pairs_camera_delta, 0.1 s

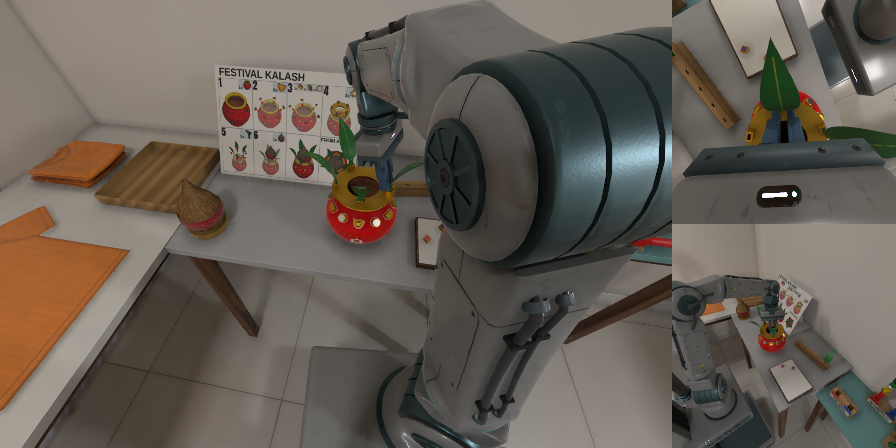R 104 -86 562, 22 71 66, -48 67 -56, 9. Base. Camera 558, 0 -64 -77

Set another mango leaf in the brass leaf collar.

position x=+0 y=+0 z=+0 grip=+14 | base forward=+0 left=+0 turn_left=+0.0
